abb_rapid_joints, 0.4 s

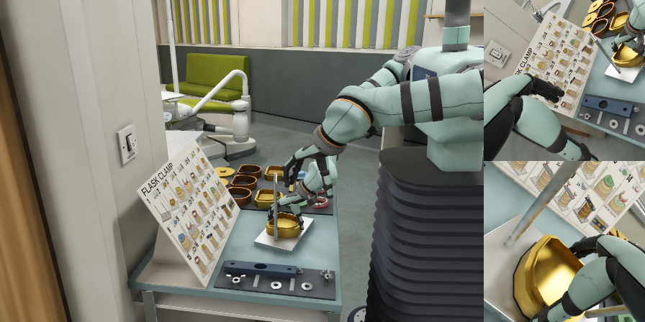R joints 69 -5 -86 56 59 -98 141, 475 101 801, 2 1 -100, 91 -40 2, 81, tips 12 -8 104, 17 96 99, 3 96 102. L joints 50 104 -54 107 134 -51 -18, 437 400 1059, 0 0 -100, -77 64 0, 81, tips 13 10 103, 18 -89 104, 3 -90 105. Torso joints 298. Base. Camera 500 1138 1396, 10 -93 -35, -100 -9 -4
T_ROB_R: MoveAbsJ [69.2,-4.7,-85.8,55.9,58.9,-97.5,141.3], vmax, fine, tool0;
T_ROB_R: g_MoveTo 80.6;
T_ROB_R: Set_thumb [12.4,-7.7,103.7];
T_ROB_R: Set_index [17.1,95.8,99.5];
T_ROB_R: Set_middle [3.4,95.8,101.8];
T_ROB_L: MoveAbsJ [50.2,104.1,-54.5,106.8,134.5,-51.2,-18.4], vmax, fine, tool0;
T_ROB_L: g_MoveTo 80.6;
T_ROB_L: Set_thumb [12.7,10.3,103.3];
T_ROB_L: Set_index [17.8,-89.1,104.3];
T_ROB_L: Set_middle [3.5,-89.6,105.2];
Set_torso [298.2];
Set_base [0.0,0.0,0.0];

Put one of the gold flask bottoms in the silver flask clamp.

T_ROB_R: MoveAbsJ [69.1,-5.1,-86.0,55.1,58.6,-97.1,141.1], vmax, fine, tool0;
T_ROB_R: Set_thumb [12.3,-8.9,103.1];
T_ROB_R: Set_index [17.2,97.0,98.8];
T_ROB_R: Set_middle [3.1,98.0,100.7];
T_ROB_L: MoveAbsJ [50.2,104.1,-54.5,106.7,134.5,-51.2,-18.5], vmax, fine, tool0;
Set_base [0.1,-0.2,0.0];
